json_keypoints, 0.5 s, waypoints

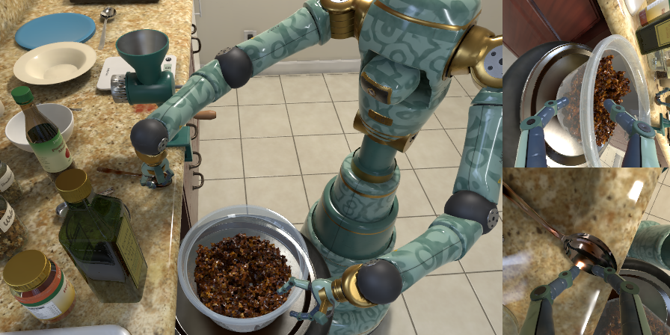R 507 -294 926, -7 -18 -98, -92 39 -1, 12, tips 0 -12 97, 0 11 97. L 528 81 908, 45 -63 -63, -10 -74 67, 36, tips 0 24 96, 0 -23 97. Camera 793 210 1573, -52 -43 -73, -65 76 1
{"right": {"points": [515.6, -272.3, 1044.0, 521.8, -300.3, 926.4, 492.2, -287.7, 926.2], "thumb": [0.0, -12.1, 96.7], "index": [0.0, 11.0, 96.6]}, "left": {"points": [474.7, 156.9, 983.4, 525.5, 60.2, 926.4, 531.3, 101.4, 889.1], "thumb": [0.0, 23.7, 96.4], "index": [0.0, -23.1, 96.8]}}

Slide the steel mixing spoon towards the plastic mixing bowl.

{"right": {"points": [519.8, -274.6, 1045.7, 530.2, -287.5, 925.8, 509.1, -262.8, 925.6]}, "left": {"points": [474.8, 156.8, 983.4, 525.6, 60.0, 926.4, 531.5, 101.3, 889.0], "thumb": [0.0, 23.5, 96.9], "index": [0.0, -22.8, 96.8]}}
